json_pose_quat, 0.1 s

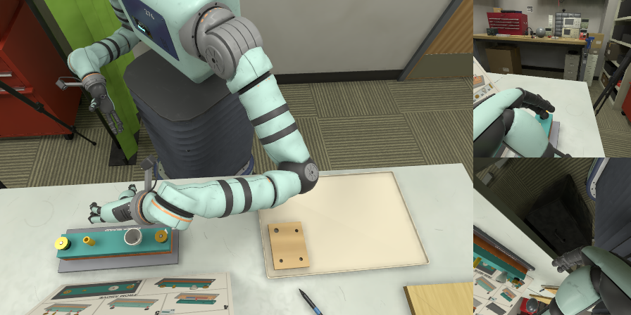R 307 -18 133, 43 87 24, -21 36 -91, 81, tips 13 -10 103, 18 89 104, 3 90 105. L 423 241 209, -16 -70 -69, -98 20 2, 70, tips 12 2 105, 18 -81 106, 4 -80 105. Base. Camera 417 578 792, -38 -33 -87, -69 72 3
{"right": {"position": [0.307, -0.018, 0.133], "rotation": [0.788, -0.564, 0.245, -0.044], "gripper": 0.081, "thumb": [0.013, -0.010, 0.103], "index": [0.018, 0.089, 0.104], "middle": [0.003, 0.090, 0.105]}, "left": {"position": [0.423, 0.241, 0.209], "rotation": [0.308, 0.585, -0.710, 0.242], "gripper": 0.070, "thumb": [0.012, 0.002, 0.105], "index": [0.018, -0.081, 0.106], "middle": [0.004, -0.080, 0.105]}, "base": [0.000, 0.000, 0.000]}

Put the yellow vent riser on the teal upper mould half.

{"done": true}
